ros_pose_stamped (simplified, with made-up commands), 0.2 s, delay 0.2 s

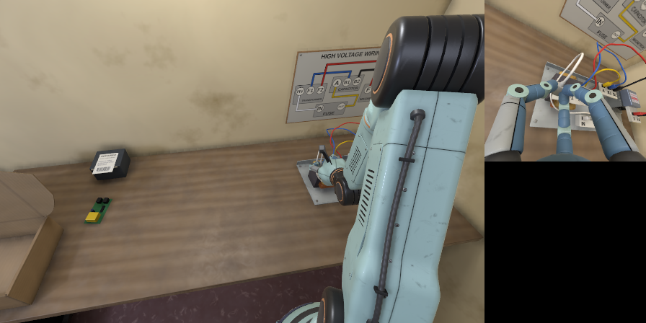R 341 -384 172, 68 -52 -51, -58 -81 5, 4, tips 0 -21 145, 2 1 145, -7 1 147. Base. Head -33 45. Camera 39 165 742, 59 -39 -71, -55 -83 0
pose: {position: {x: 0.3406, y: -0.3837, z: 0.1720}, orientation: {x: 0.832, y: -0.252, z: 0.462, w: 0.172}}
gripper: {position: 0.0044}
thumb: {thumb_x: 0.0000, thumb_y: -0.0213, thumb_z: 0.1447}
index: {index_x: 0.0022, index_y: 0.0010, index_z: 0.1447}
middle: {middle_x: -0.0067, middle_y: 0.0011, middle_z: 0.1468}
base: {forward: 0.0000, left: 0.0000, turn_left: 0.000}
head: {pan: -0.584, tilt: 0.789}

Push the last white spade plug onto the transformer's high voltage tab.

pose: {position: {x: 0.3587, y: -0.4147, z: 0.1590}, orientation: {x: 0.809, y: -0.194, z: 0.528, w: 0.167}}
gripper: {position: 0.0467}
thumb: {thumb_x: 0.0000, thumb_y: 0.0110, thumb_z: 0.1245}
index: {index_x: -0.0351, index_y: -0.0199, index_z: 0.1015}
middle: {middle_x: 0.0352, middle_y: -0.0200, middle_z: 0.0997}
base: {forward: 0.0000, left: 0.0001, turn_left: 0.000}
head: {pan: -0.582, tilt: 0.789}
